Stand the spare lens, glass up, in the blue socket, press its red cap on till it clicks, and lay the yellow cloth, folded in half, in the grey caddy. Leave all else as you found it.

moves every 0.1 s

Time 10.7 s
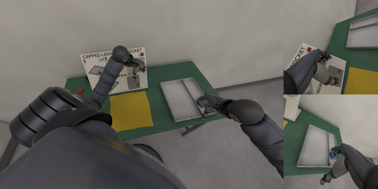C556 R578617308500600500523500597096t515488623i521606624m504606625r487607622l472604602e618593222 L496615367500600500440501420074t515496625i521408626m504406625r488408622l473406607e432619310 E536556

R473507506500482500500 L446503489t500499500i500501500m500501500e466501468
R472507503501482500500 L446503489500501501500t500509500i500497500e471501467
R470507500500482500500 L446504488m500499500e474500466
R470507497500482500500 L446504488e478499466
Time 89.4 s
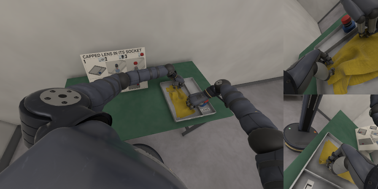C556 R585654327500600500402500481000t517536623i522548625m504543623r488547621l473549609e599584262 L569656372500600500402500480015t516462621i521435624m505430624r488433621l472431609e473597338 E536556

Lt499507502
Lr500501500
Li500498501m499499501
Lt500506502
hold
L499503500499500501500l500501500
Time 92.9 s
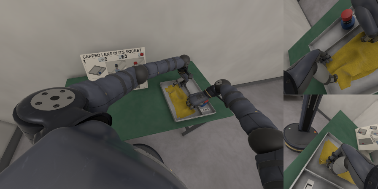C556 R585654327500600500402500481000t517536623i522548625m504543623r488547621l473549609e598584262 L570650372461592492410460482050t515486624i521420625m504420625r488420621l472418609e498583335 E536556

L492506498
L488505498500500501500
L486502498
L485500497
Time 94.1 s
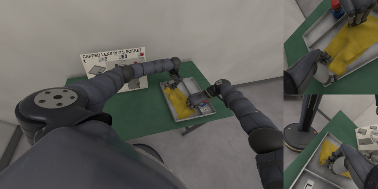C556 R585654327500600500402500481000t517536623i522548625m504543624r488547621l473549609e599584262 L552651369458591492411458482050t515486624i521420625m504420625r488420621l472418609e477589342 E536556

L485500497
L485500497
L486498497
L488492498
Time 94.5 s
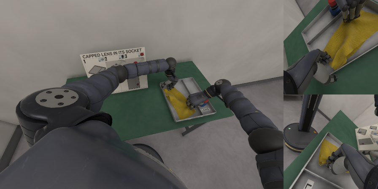C556 R585654327500600500402500481000t517536623i522548625m503543624r488547621l473549609e599584262 L546651367458591492411458482050t515486624i521420625m504420625r488420621l472418609e470590343 E536556

L492485498
L495481499
L497482499
L499488500
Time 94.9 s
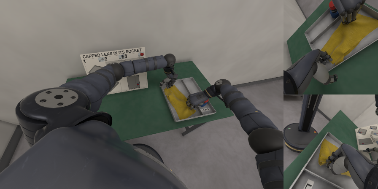C556 R585654327500600500402500481000t517536623i522548625m504543623r488547621l473549609e599584262 L543644367458591492411458482050t515486624i521420625m504420625r488420621l472418609e466588345 E536556

hold
hold
hold
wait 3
L501499500
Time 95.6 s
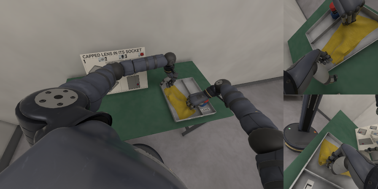C556 R585654327500600500402500481000t517536623i522548625m504543623r488547621l473549609e599584262 L543643367458590492411457482050t515486624i521420625m504420625r488420621l472418609e466587345 E536556

hold
hold
hold
R501500500t503529486i497482491m501496497r500501500l499501500 L496492496500500497500
Rt501518493i499495497m501504499r499507501l499506501 L493484493501500494500
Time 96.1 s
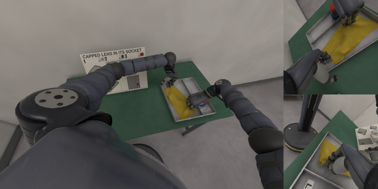C556 R585654327500600500402499481000t517536623i522548625m503543623r488547621l473549609e598584262 L543641366460591492411459482050t515486624i521420625m504420625r488420621l472418609e464587345 E536556

R501499500t499500499i499510500m500516502r499517502l497515501 L491481493502500493500
R502499500t499490501i500517500m500518502r500515501l499519500 L491481493501500493500
R504499501t499487502i499517499m501518501r501509499l501513500 L491480492501500493500
R505499501i500511500m501511500r501506499l502506499 L492480492501500493500
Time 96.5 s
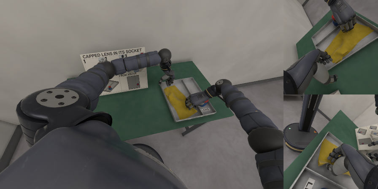C556 R586654327500600500402499481017t515530623i521563625m504561625r487563622l471567610e598584262 L539633363470595494407470481050t515486624i521420625m504420625r488420621l472418609e454586346 E536556

R507498501t500496501i500504500r500504499l501502499 L492480493501500493500
R508497501i500500501 L492481492501500493500
R507492501t500501500 L492482493501500494500e481493500
R504485501 L494485494501500495500
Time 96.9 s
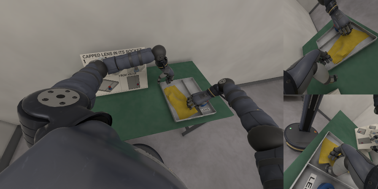C556 R589652328499600500402499481026t515527624i521567625m504567625r487567621l472569609e598583263 L536625360480598496404480481050t515486624i521420625m504420625r488420621l472418609e445584346 E536556

R500477499i500499500m500499501 L497491497
R496470497
R492465493
R488464488e524487480
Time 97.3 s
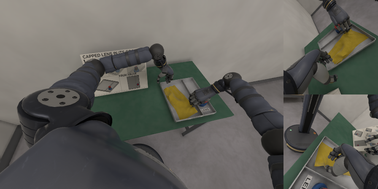C556 R588640326500600500402500480024t515527624i521566626m504566626r487567621l472569609e605579259 L535623359483598497404482481050t515486624i521420625m504420625r488420621l472418609e443584346 E536556

R486464485500500500500e522488481
R487465486e516491485
R490473489e511492490
R493481493
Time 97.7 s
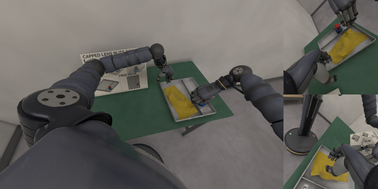C556 R583625321500600500402500480024t515527624i521566626m504566626r487567621l472569609e613574252 L536622359482598497404482481050t515486624i521420625m504420625r488420621l472418609e443584346 E536556

R496491496
hold
hold
hold
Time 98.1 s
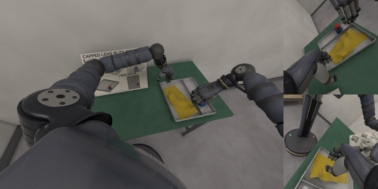C556 R582623320500600500402500481024t515527624i521566626m504566626r487567621l472569609e614573251 L536622359482598497404482481050t515486624i521420625m504420625r488420621l472418609e443584346 E536556

hold
hold
hold
hold
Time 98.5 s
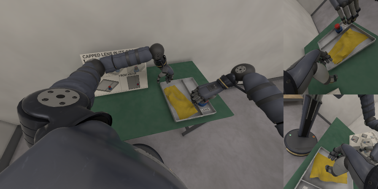C556 R581623320500600500402500480024t515527624i521566626m504566626r487567621l472569609e614573251 L536622359482598497404482481050t515486624i521420625m504420625r488420621l472418609e443584346 E536556

hold
hold
hold
hold
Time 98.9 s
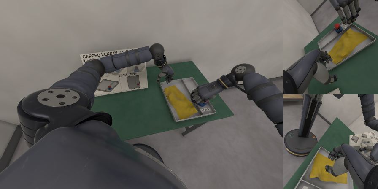C556 R581623320500600500402500480024t515527624i521566626m504566626r487567621l472569609e614573251 L536622359482598497404482481050t515486624i521420625m504420625r488420621l472418609e443584346 E536556

done
